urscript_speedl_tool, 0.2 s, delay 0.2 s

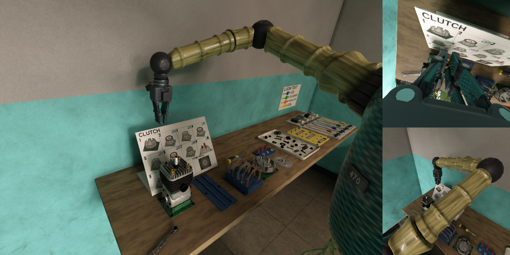R -122 300 739, -3 100 0, 80 3 60, 8. Base. Camera 642, 2 41 91, 100 -4 0

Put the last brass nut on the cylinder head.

speedl(in_tool([-0.130, -0.136, 0.051, -0.03, -0.05, -1.86]), a=5)
rq_move(255)
set_base([0.000, 0.000, 0.00])
